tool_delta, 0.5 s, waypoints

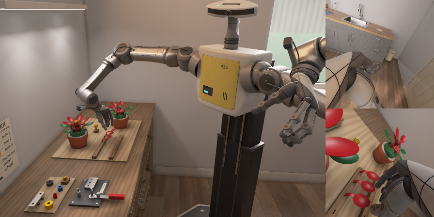R -324 652 1355, 29 95 -12, 17 8 98, 22, tips 14 25 134, 25 79 136, 6 48 125, -11 70 131. L 256 238 540, -77 63 -11, -25 -13 96, 104, tips 9 10 133, 25 -112 135, 6 -113 135, -11 -113 131. Base. Camera 785, 1 37 93, 100 -2 0

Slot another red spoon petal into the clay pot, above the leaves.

R515497550491498473501t500500500m500500500r500500500 L500500500500500500500 B500500500
